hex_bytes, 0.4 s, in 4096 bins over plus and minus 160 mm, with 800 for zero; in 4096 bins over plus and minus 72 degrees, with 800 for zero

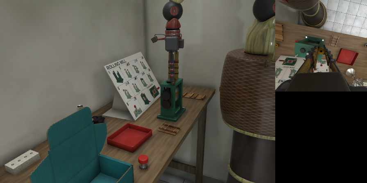R 146 273 965, 1 100 -1, -28 0 -96, 26. Camera 490, -2 33 94, 100 5 0

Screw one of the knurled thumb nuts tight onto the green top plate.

7FD80280E800800800E1F
